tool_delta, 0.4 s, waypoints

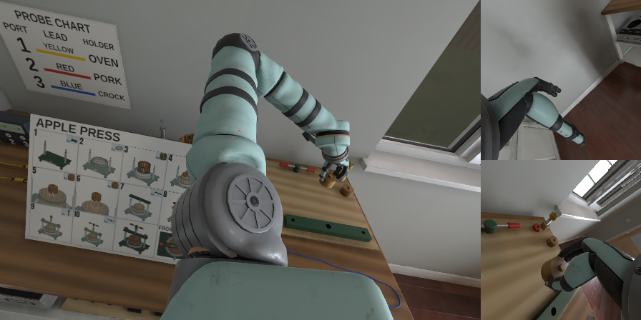R 352 403 476, 0 100 0, 94 -1 34, 37, tips 13 14 104, 18 64 105, 3 64 105. L -352 271 -453, 0 100 0, 100 0 -9, 81, tips 13 10 103, 18 -89 104, 3 -89 105. Base. Head -85 38. Camera 1344, 10 62 78, 99 -16 0

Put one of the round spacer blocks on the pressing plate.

R548374435501500510485t501515497i499490498m500494499 L500499500500500500500 B500500500 E500500
